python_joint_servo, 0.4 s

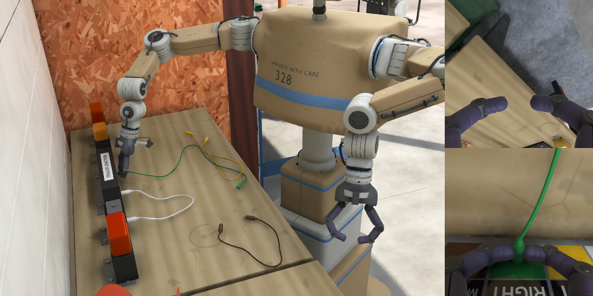R joints 85 56 -110 82 -51 -14 53, 468 -475 830, 31 -12 -94, 46 89 4, 6, tips 0 -12 129, 0 11 130. L joints 113 44 -128 123 -65 -17 99, 387 342 917, 28 13 -95, -42 91 0, 24, tips 0 21 130, 0 -20 131. Torso joints 523. Base. Camera 1160 724 1631, -62 -63 -48, -69 73 -6
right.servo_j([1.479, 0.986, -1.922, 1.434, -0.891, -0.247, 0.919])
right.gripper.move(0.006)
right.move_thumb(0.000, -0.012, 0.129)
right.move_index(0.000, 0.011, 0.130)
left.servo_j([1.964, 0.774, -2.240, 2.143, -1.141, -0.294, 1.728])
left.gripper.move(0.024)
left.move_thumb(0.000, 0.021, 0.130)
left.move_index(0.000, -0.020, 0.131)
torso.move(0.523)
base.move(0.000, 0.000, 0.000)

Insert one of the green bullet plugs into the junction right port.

right.servo_j([1.475, 1.000, -1.917, 1.467, -0.887, -0.271, 0.933])
right.gripper.move(0.000)
right.move_thumb(0.000, 0.004, 0.118)
right.move_index(0.000, -0.013, 0.112)
left.servo_j([1.965, 0.775, -2.240, 2.146, -1.142, -0.296, 1.730])
left.move_index(0.000, -0.021, 0.131)
